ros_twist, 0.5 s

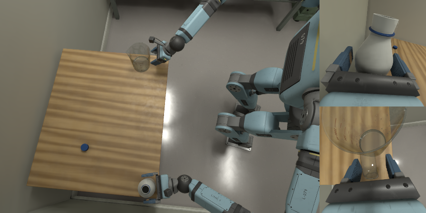R 755 76 90, 63 22 -74, 33 -94 0, 62. L 556 723 135, 90 44 0, 44 -90 0, 94. Camera 518 630 1087, 11 -28 -95, -94 -34 0

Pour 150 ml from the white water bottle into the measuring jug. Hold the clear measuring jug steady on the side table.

right_twist: {linear: {x: -0.062, y: -0.022, z: 0.074}, angular: {x: 0.00, y: 0.00, z: 0.00}}
right_gripper: {position: 0.062}
left_twist: {linear: {x: -0.090, y: -0.045, z: 0.012}, angular: {x: 0.00, y: 0.00, z: 0.00}}
left_gripper: {position: 0.094}
